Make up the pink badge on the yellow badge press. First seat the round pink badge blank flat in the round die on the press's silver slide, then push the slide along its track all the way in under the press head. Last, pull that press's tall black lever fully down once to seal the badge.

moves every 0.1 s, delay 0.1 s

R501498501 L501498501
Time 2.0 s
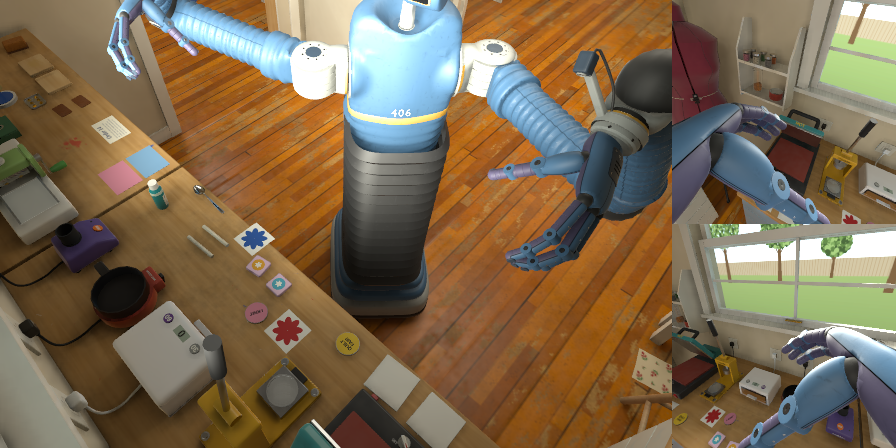C553 R412629451547568444437482425117t515473639i523611642m506611642r489611637e367673590 L555618345424565502499496600116t515527639i523389642m506389642r489389637e651684412

Lt508495502i500496499m500499500
Lt539472504i501482493m500490500r500495499
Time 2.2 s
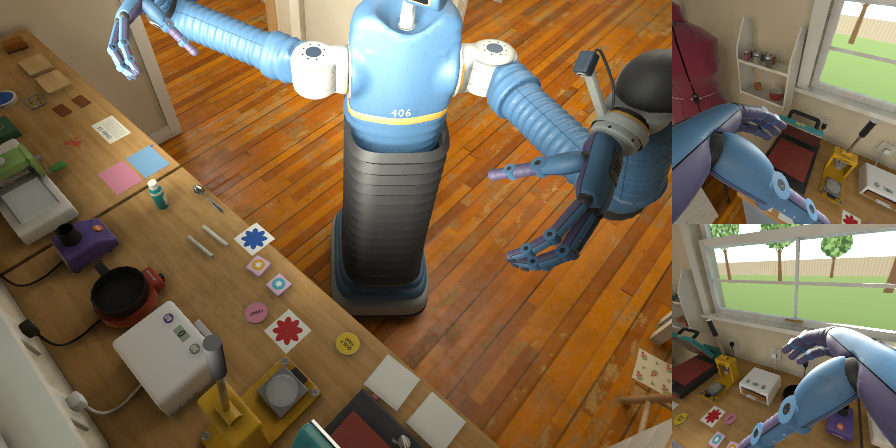C553 R412629451547568444437482425117t515473639i523611642m506611642r489611637e367673590 L555618345424565502499496600116t515527639i523389642m506389642r489389637e651684412

R502498502 L502499502t567433490i502471487m499467495r498480496
Lt560401465i503461475m499459490r495466489
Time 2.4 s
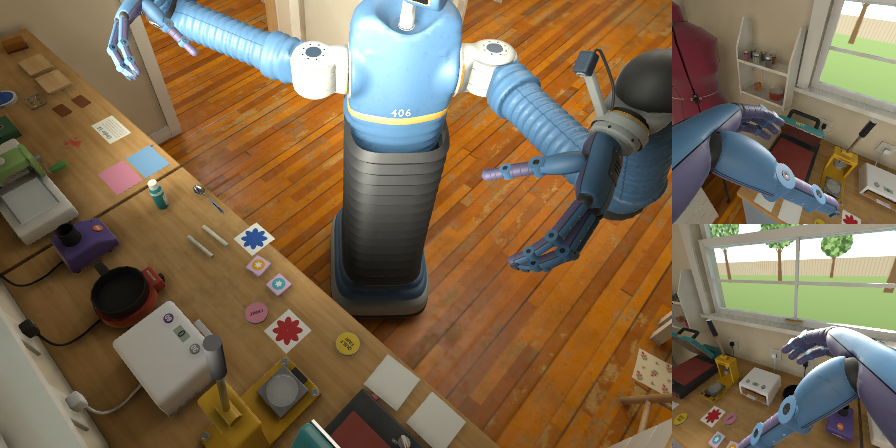C553 R412629451547568444437482425117t515473639i523611642m506611642r489611637e366673590 L555618345424565502499496600115t544509643i524376638m506381642r489385637e651684412

Lt514392447i502476483m498460481r493462480
Lt480423457i501488490m499474482r495476484
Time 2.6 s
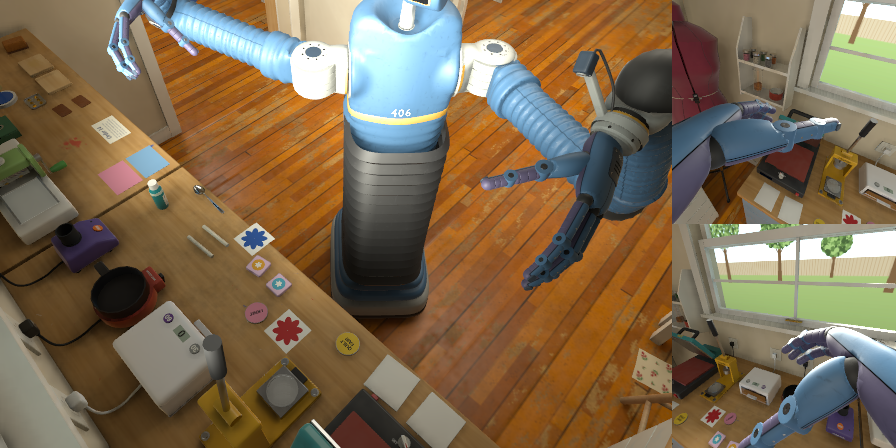C553 R413629451547568444437482425117t515473639i523611642m506611642r489611637e367673590 L555618345424565502499496600074t593439617i526350622m505349635r486358629e651684412

Li501492492m499488490r498489490
Lt484488496i501496496m500500499r499494495
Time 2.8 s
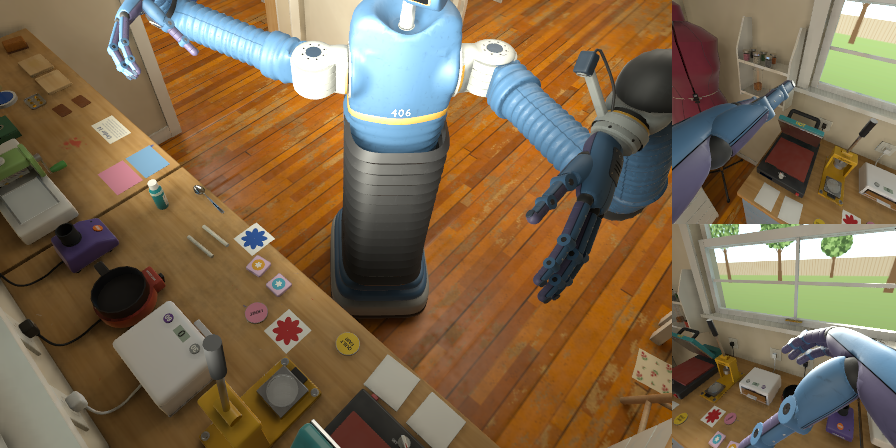C553 R413629451547568444437482425117t515473639i523611642m506611642r489611637e367673590 L556618345424565502498496600034t575388587i526344617m504332622r482343617e651684412

Lt493503507i502509508m500540524r500512510
Lt490513516i503520518m501608514r504576526
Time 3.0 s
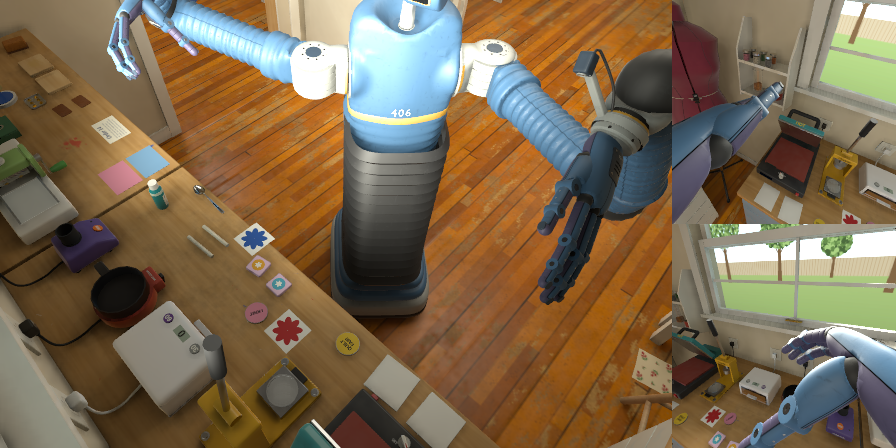C553 R413629451547568444437482425117t515473639i523611642m506611642r489611637e367673590 L555618345424565502499496600029t566382586i527341614m504335624r482339615e651684412

Lt482520518i502534524m501628458r509625489
Lt475520513i501527517m501583423r508605434
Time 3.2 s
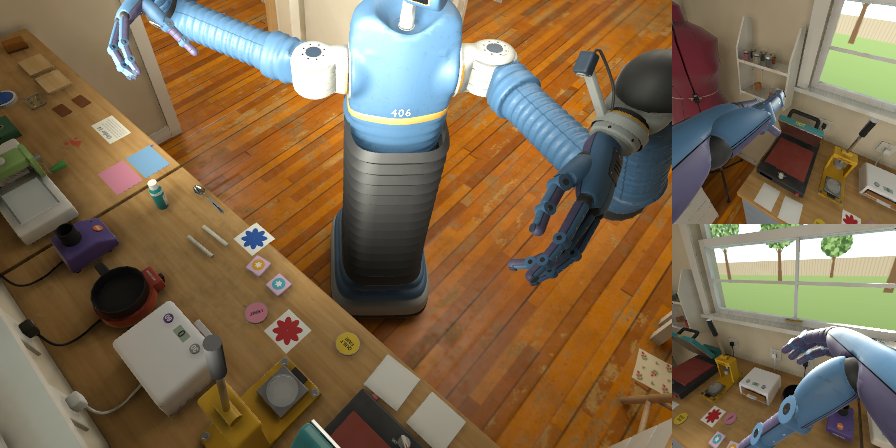C553 R413629451547568444437482425117t515473639i523611642m506611642r489611637e367673590 L555618345424565502499496600000t559392597i529357628m505419644r485396641e651684412

Lt481514507m501523440r505545424
Lt489507501i500507503
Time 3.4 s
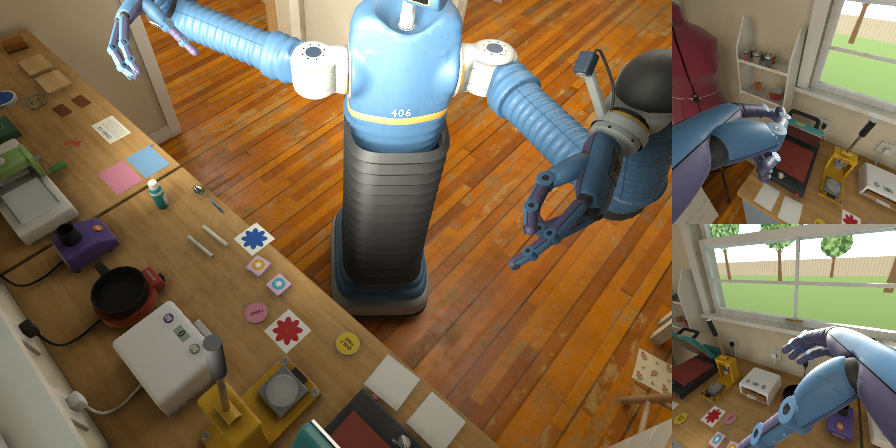C553 R413629451547568444437482425117t515473639i523611642m506611642r489611637e367673590 L555618345424565502499496600000t542405606i530377640m505471579r492473584e651684412

Lt496504501m500499494r500498489
hold
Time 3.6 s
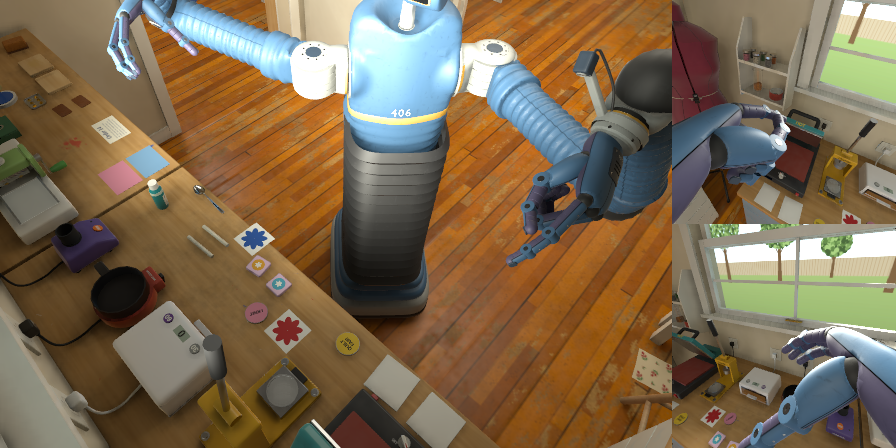C553 R413629451547568444437482425117t515473639i523611642m506611642r489611637e367673590 L555618345424565502499496600000t536409606i530380641m506470570r491472562e651684412

Rt508505502i500504499m500501500 Lt499501500
Rt539529504i501518493m500510500r500505499
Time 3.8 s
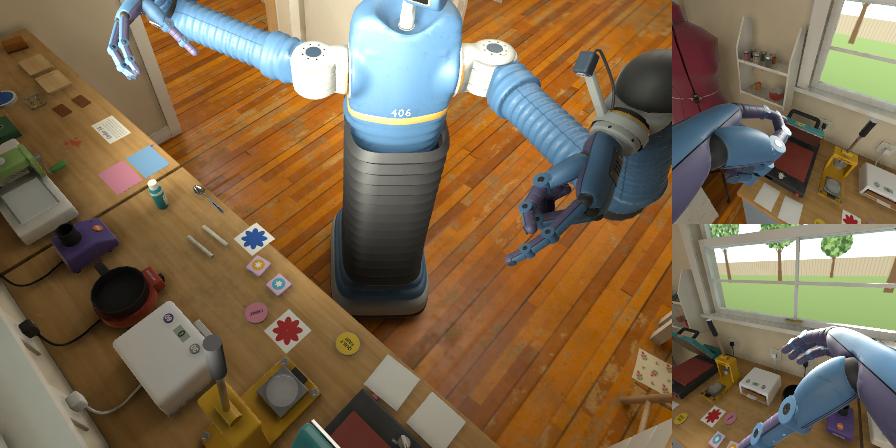C553 R413629451547568444437482425117t515473639i523611642m506611642r489611637e367673590 L555618345424565502499496600000t535410607i530381642m506469568r491471562e651684412

Rt567567490i502529487m499533495r498520496
Rt560599465i503539475m499541490r495534489
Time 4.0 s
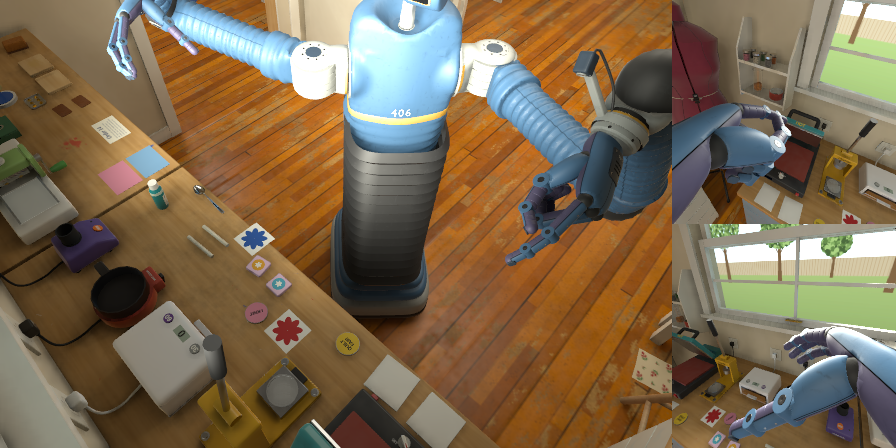C553 R413629451547568444437482425115t544491643i524624638m506619642r489615637e367673590 L555618345424565502499496600000t534410607i530381642m506469568r491471562e651684412

Rt514608447i502524483m498540481r493538480
Rt480577457i501512490m499525483r495524484
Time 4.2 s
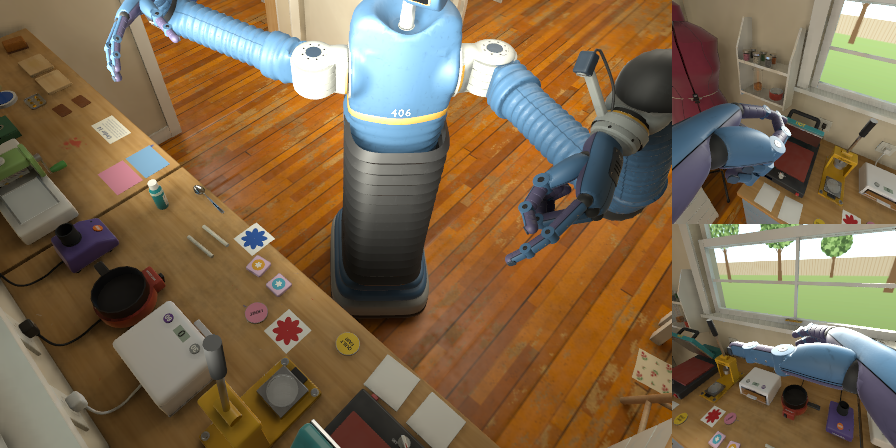C553 R413629451547568444437482425075t593561617i526650622m505651635r486642629e367673590 L555618345424565502499496600000t534410606i530381642m506469568r491471562e651684412

Rt473538479i501508492m499512490r498511490
Rt483511496i501504496m500500499r499506495
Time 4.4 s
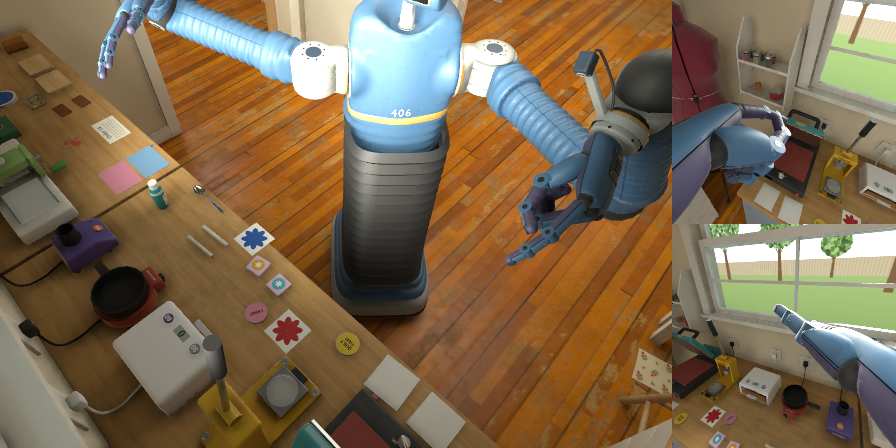C553 R413629451547568444437482425034t574612587i526655617m504668622r482657617e367673590 L555618345424565502499496600000t534410606i530381642m506469568r491471562e651684412

Rt491498507i502491508m500468520r500488510
Rt491487515i503480518m500397517r504424526
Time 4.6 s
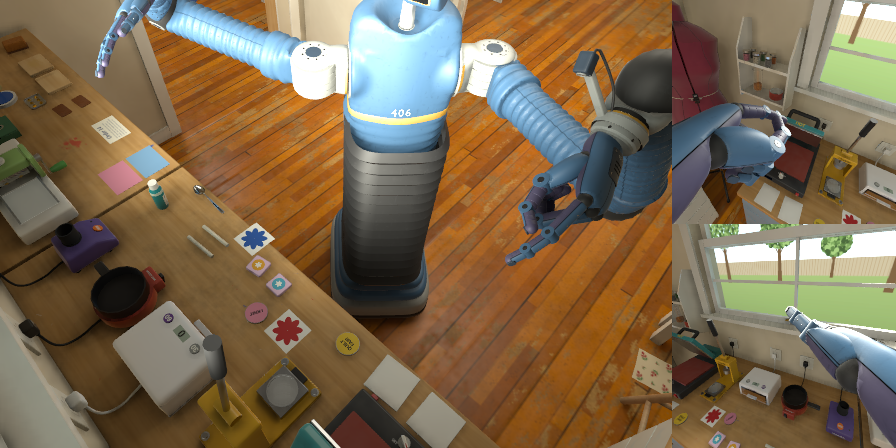C553 R413629451547568444437482425029t564618586i527658614m504665624r482661615e367673590 L555618345424565502499496600000t534410606i530381642m506469568r491471562e651684412

Rt484480518i502465524m501371463r509375489
Rt476478516m502410428r508395434
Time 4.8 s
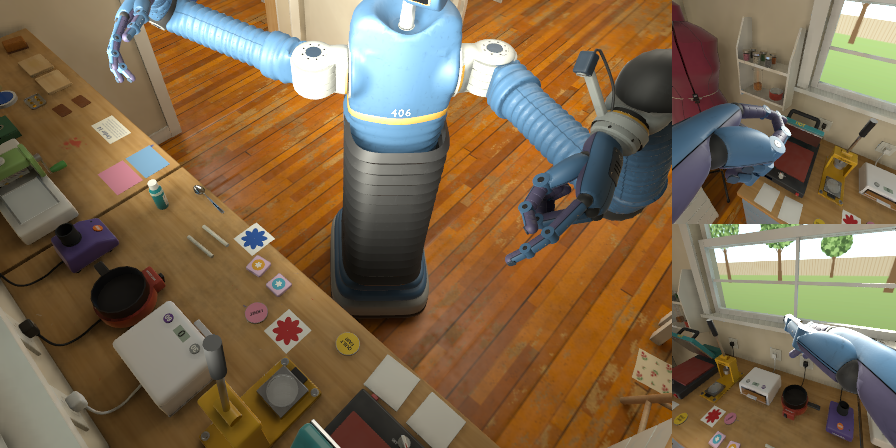C553 R413629451547568444437482425000t558609597i529643628m504587645r485604641e367673590 L555618345424565502499496600000t534410606i530381642m506469568r491471562e651684412

Rt480486506r505455424
Rt489493501i500494503
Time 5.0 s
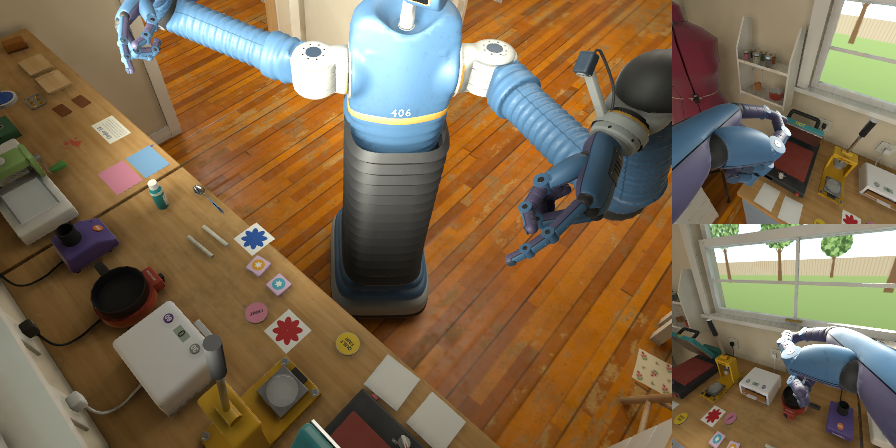C553 R413629451547568444437482425000t542595607i530622640m506529583r492527584e367673590 L555618345424565502499496600000t534410606i530381642m506469568r491471562e651684412

Rt497497501m500500492r500502489
Rt499498502m500501493
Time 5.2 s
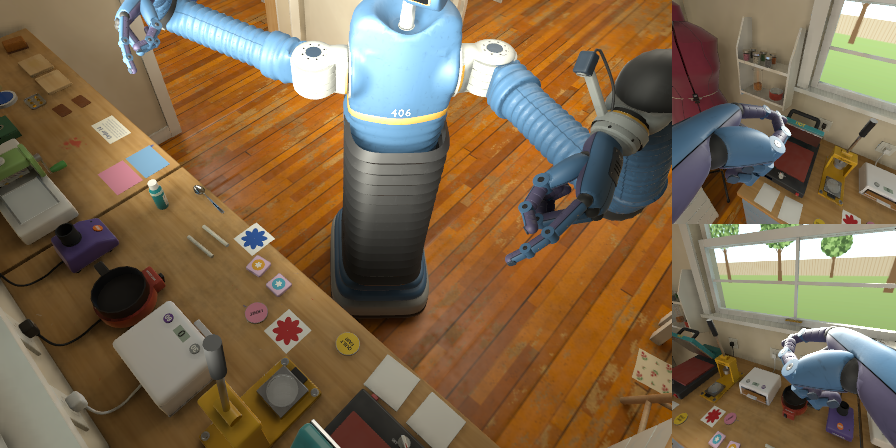C553 R413629451547568444437482425000t536591606i530620641m506529574r491528562e367673590 L555618345424565502499496600000t534410606i530381642m506469568r491471562e651684412

R502506499498499500500t499499500 L497503504
R503517495496498500500 L489512509499501499500
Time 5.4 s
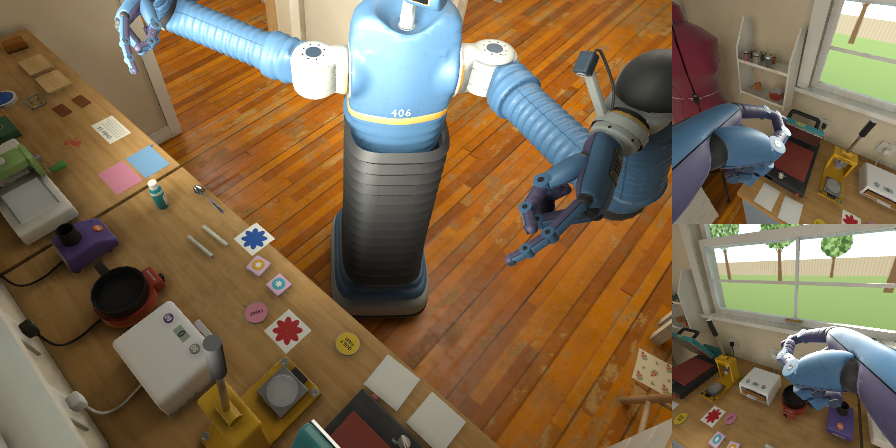C553 R413629451547568444437482425000t535590608i530619642m506530569r491529562e367673590 L555618345424565502499496600000t534410606i530381642m506469568r491471562e651684412

R503530490494496500500 L480523514498503497500
R504542486492495500500 L473531518498504496500
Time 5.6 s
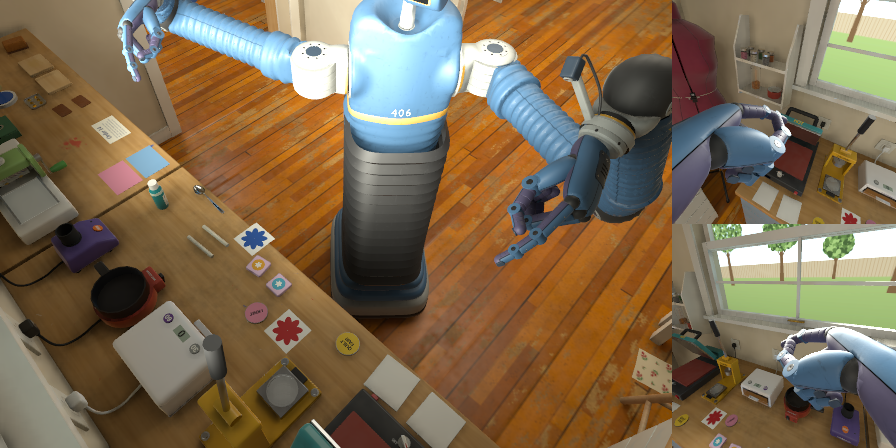C553 R413634449549566442439479424000t535590607i530619642m506530568r491529562e367676592 L552622347425566502500497600000t534410606i530381642m506469568r491471562e651686411

R505550484490494499500 L469536520499504495500
R505552483489494499500 L467537522498505495500
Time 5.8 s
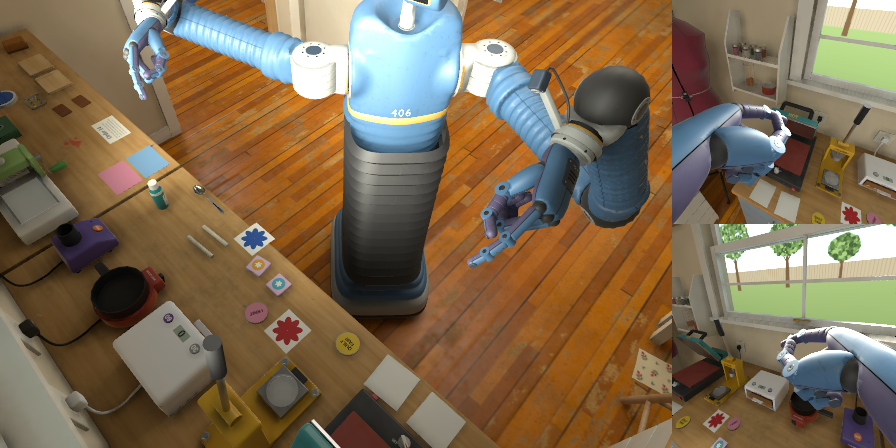C553 R414644446551562441442474423000t535590607i530619642m506530568r491529562e369680595 L546630351428569503502498600000t534410606i530381642m506469568r491471562e650691411

R505552483489494500500e507523513 L467537522498505496500
R505552483489493500500e505522508 L468538522498504496500
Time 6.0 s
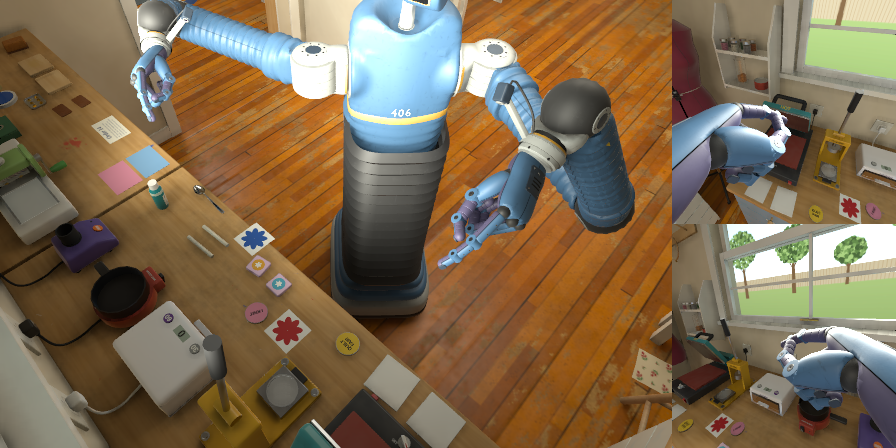C553 R415655441555557438445468422000t535590607i530619642m506530568r491529562e371685599 L538638355430572504506499600000t534410606i530381642m506469568r491471562e648695411

R505552482490493499500e503515504 L467538522499504495500
R506552482491494500500e500511500 L467538522499505495500
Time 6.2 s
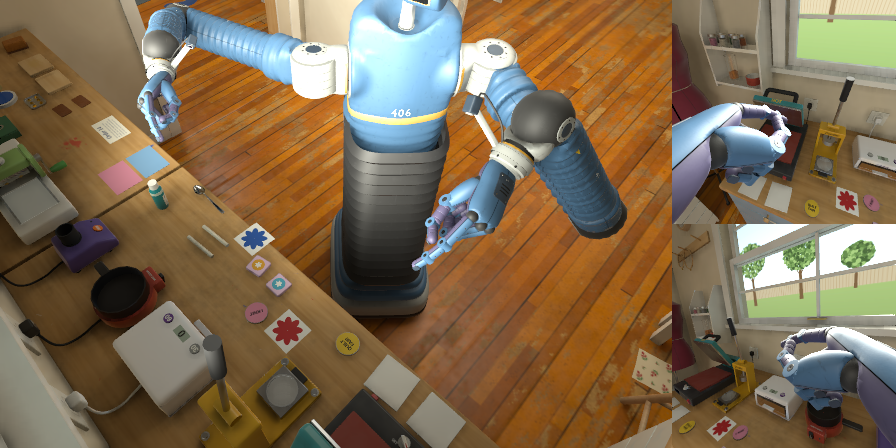C553 R416666437558551437450462422000t535590607i530619642m506530568r491529562e372690601 L531647360433574505508501600000t534410606i530381642m506469568r491471562e646700410

R507551481492495500500e496508494 L467537521498505495500
R508551481493495500500e493506488 L468539521498505496500
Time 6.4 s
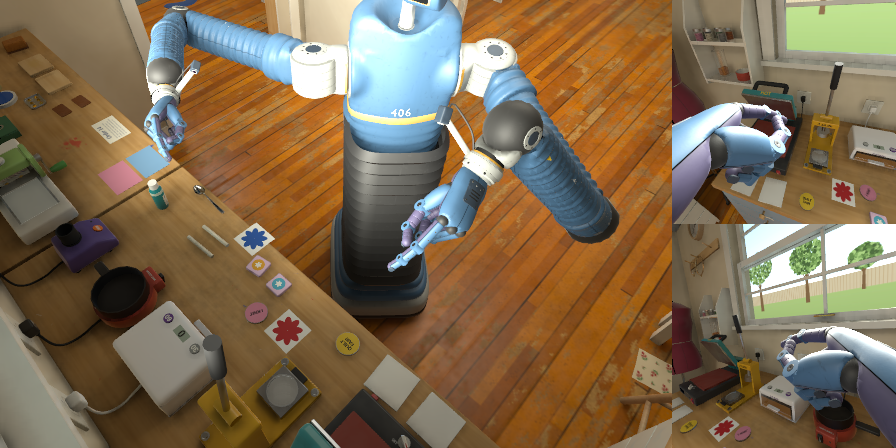C553 R417678433561547436453457423000t535590607i530619642m506530568r491529562e372693601 L524655364436576507512501599000t534410606i530381642m506469568r491471562e644704410

R509550480495495501500e490507480 L467538522498505496500
R510549479498496502500 L467539522498504495500
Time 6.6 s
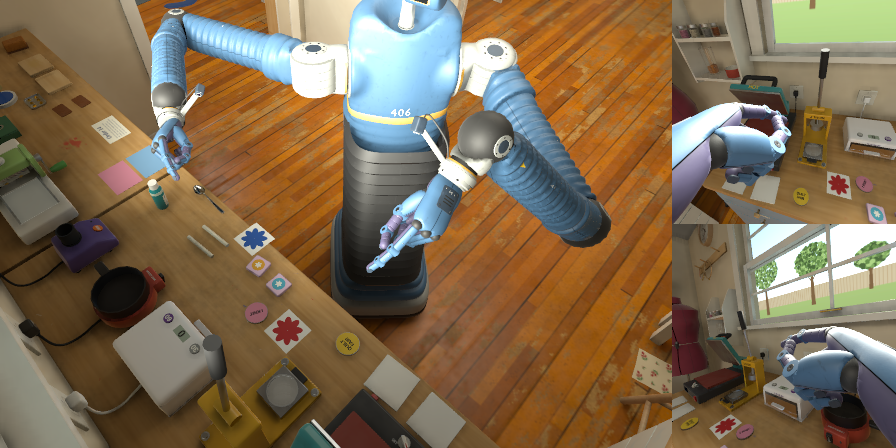C553 R419689429564544437456453423000t535590607i530619642m506530568r491529562e371694599 L517664369439579508516502599000t534410606i530381642m506469568r491471562e641708410

R513547477501498504500e486525469 L467538522498504495500e488510499
R516545476505499505500e486529465 L467536522498505496500e483514500
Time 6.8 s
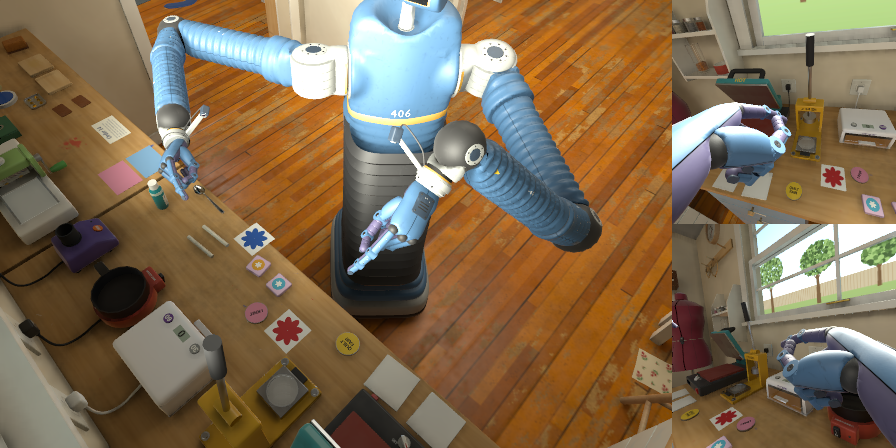C553 R421700424565544438459452422000t535590607i530619642m506530568r491529562e368697594 L510673373442581508518503598000t534410606i530381642m506469568r491471562e638712410

R519538478510500506500e486524461 L468537522498505496500
R520529480515502507500 L468540521499504496500
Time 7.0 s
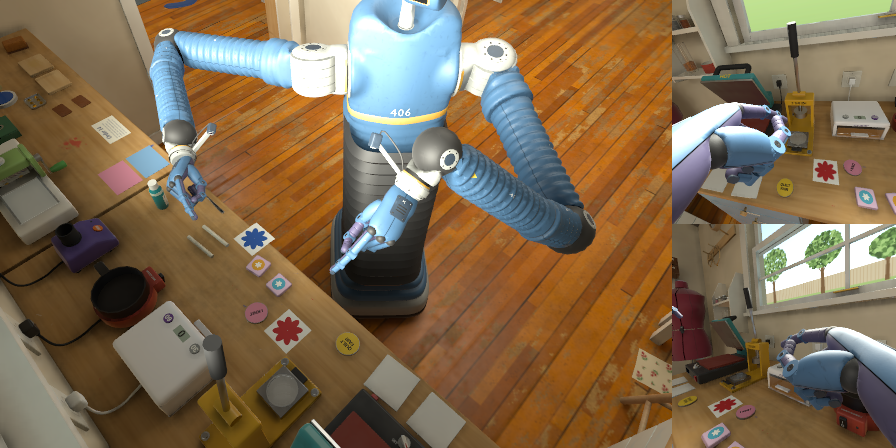C553 R424710419564549441461454420000t535590607i530619642m506530568r491529562e365704587 L503681378445583509522504597000t534410606i530381642m506469568r491471562e635714410

R519516483517504508500 L469539518499503496500
R518508486517505508500 L470539516498503496500
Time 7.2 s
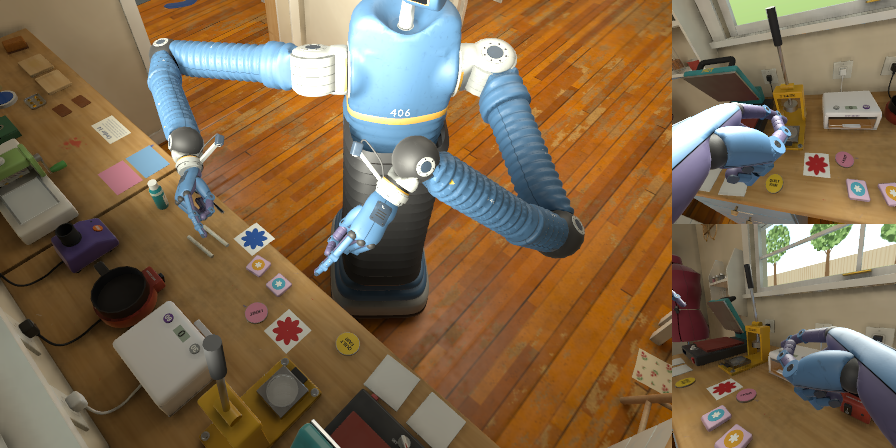C553 R428716415560559446462462416000t535590607i530619642m506530568r491529562e362707579 L496690382448585510525504597000t534410606i530381642m506469568r491471562e631719410

R517504488517505508500 L472540513498503497500
R516503488517505508500 L473541510499503498500
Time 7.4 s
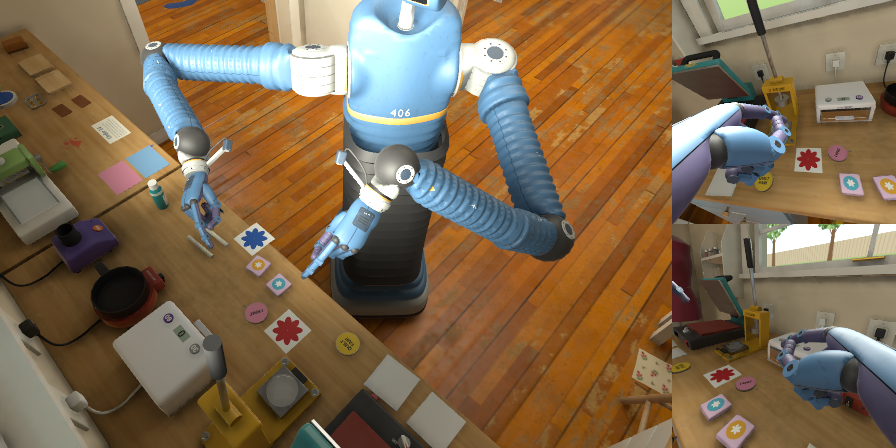C553 R431718412555568452460471413000t535590607i530619642m506530568r491529562e359705570 L489699385451586510527505596000t534410606i530381642m506469568r491471562e627722410

R517504487517504507500 L475541507499502498500e484519504
R518506485517504507500 L476541504499502498500e485518504
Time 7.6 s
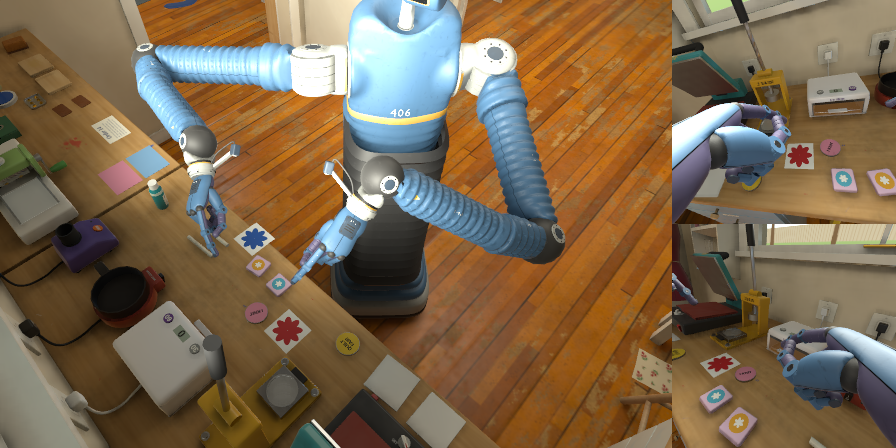C553 R434720410549577459459479411000t535590607i530619642m506530568r491529562e356700560 L483709386452587511529505595000t534410606i530381642m506469568r491471562e623727411

R519512481515504507500 L479541501e486520505
R521521475512503506500 L480541499e487522506
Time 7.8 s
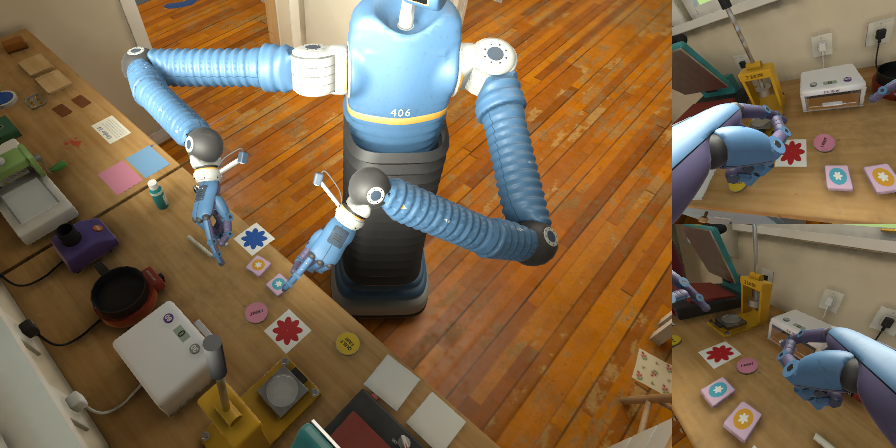C553 R437722406545583468457489411000t535590607i530619642m506530568r491529562e354696548 L478718387454588511531505595000t534410606i530381642m506469568r491471562e620730411

R519523476508502504500 L485535497
R514518482 L489525498499500500500
